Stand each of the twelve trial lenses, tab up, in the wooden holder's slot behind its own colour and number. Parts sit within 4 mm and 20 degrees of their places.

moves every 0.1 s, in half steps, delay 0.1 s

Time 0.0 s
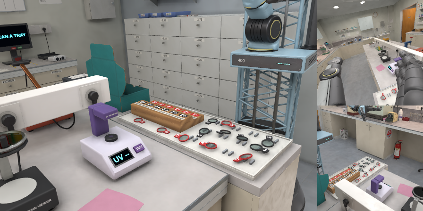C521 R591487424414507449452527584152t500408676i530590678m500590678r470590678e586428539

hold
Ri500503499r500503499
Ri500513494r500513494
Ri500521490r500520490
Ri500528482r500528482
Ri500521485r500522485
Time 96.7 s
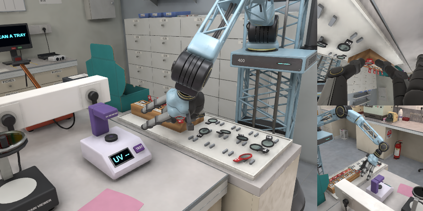C521 R516592454494574567400496496027t500474676i530625657m500524678r470624657e582483486

hold
hold
hold
R502506504502498501500
R504510508
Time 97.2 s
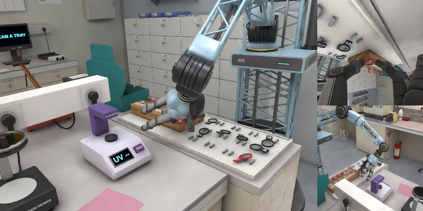C521 R516592454494573568400496495027t500474676i530625657m500524678r470624657e582483486

R502510507
R500506503t500502500m500499500
Rt500505500m500495500
hold
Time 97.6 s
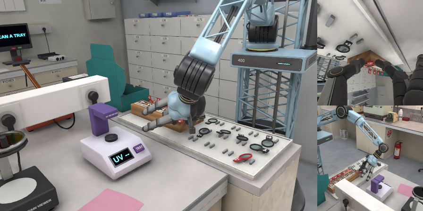C521 R516594455493573568400496495027t500474676i530625657m500524678r470624657e583483485

R500500500t500505500
Rt500505500m500495500
Rt500505500m500495500
Rt500505500
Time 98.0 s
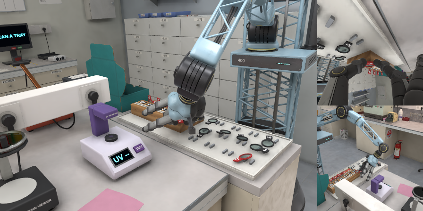C521 R516594455493573568400496495016t500479676i530625657m500519678r470624657e583483485

Rt500502499i500499501m500497498r500499501
Rt500504498i500494505m500492496r500496504
Rt500506497i500493506m500488495r500493506
R500498500i500493506r500492506
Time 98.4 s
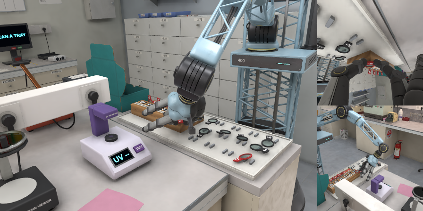C521 R516594455493573568400496495014t500480676i530622659m500518678r470623659e583483485

R500490500t500507497i500492506r500492506
R499480502497500500500i500492506r500492506
R501468508489502507500i500492506r500492505
R503460518479506514500i500492505r500492505
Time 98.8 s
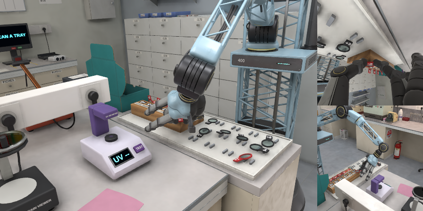C521 R516591455493574567400495495013t500481675i530613666m500517677r470613666e584479487

R509462528467510519500i500492505r500492505e547390543
R508468535460512521500i500493504r500492505e570386544
R508472538456514526500i500493504r500492505e585392545
R509474543452516528500i500494503r500491504e591398550
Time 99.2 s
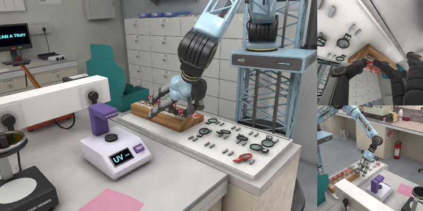C521 R517586459487584552402483503013t500481675i530605671m500517677r470605671e592462494

R510476549449518528500e582400564
R508478550446518529500i500496502r500495502e566406574
R510484549446518529500i500496502e556418574
R511488547449518528500e552434563
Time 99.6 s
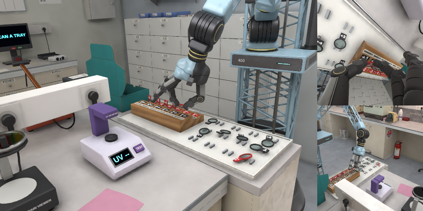C521 R519581468473594522408468524013t500481675i530599674m500517677r470596675e609442506

R511492544452518528500
R509496543453518526500
R509500543453516526500
R510502542454516525500
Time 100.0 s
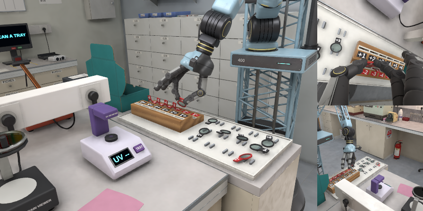C521 R521580478453588491422464551013t500481675i530596676m500517677r470595676e621430517

R509504540457514525500
R507508536458514523500
R505514532462512521500e495524468
R504518524472508516500e489530463
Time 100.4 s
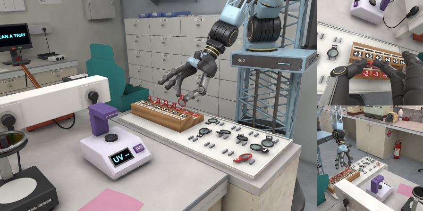C521 R522581485439575473432469567013t500481675i530596676m500517677r470595676e623430517

R503520513482504509500
R501514506
hold
hold
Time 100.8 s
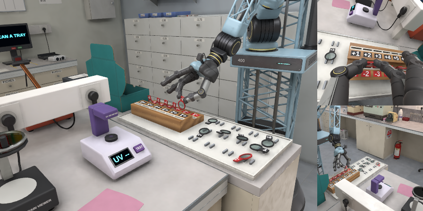C521 R523584488433566466437474574013t500481675i530596676m500517677r470595676e621435511

hold
hold
R501514498
R503526497
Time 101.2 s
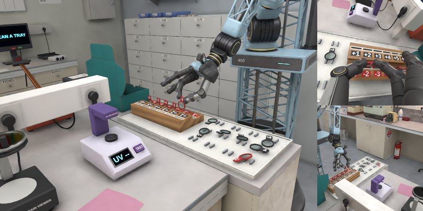C521 R523584488433566466437474574013t500481675i530596676m500517677r470595676e621435511

R500528497
R498518499499500502500
R502510501
hold
